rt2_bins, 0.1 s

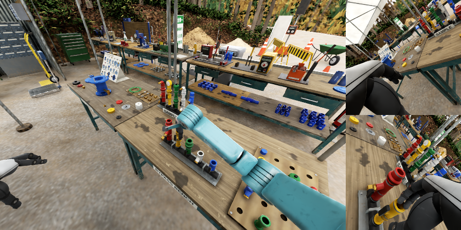R 568 -107 161, 4 1 -100, 100 -8 4, 38, tips 15 20 124, 24 73 125, 6 73 125. L 371 389 229, 26 -2 -97, -96 10 -26, 96, tips 15 12 123, 21 -106 124, 4 -106 125. Base. Head -8 38. Camera 132 -12 620, 78 -11 -61, -14 -99 0

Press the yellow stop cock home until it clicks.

0 127 126 140 128 128 128 147 128 128 128 128 128 128 128 128 128 128 128 128 128 128 128 0 128 128 128 128 128 128 128 128 128 128 128 128 128 128
